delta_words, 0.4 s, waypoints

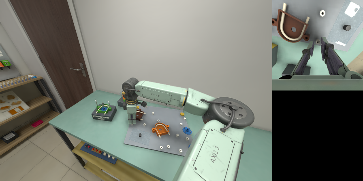R -25 459 399, 0 100 0, 4 0 -100, 21. Base. Camera 1315, 0 52 86, 100 0 0

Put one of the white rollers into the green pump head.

R down 18 tipaway 0 B500500500
